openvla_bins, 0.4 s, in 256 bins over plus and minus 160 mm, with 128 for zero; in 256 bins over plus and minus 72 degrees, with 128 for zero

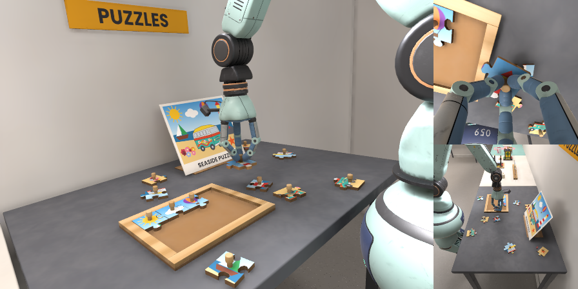R 59 26 704, 9 97 23, 85 -20 49, 8, tips 0 -11 146, 10 6 146, -11 6 146. Base. Camera 292, -8 -97 -23

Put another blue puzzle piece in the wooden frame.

73 158 112 127 111 124 0 128 128 128 128 128 128 128 128 128 128 128 128
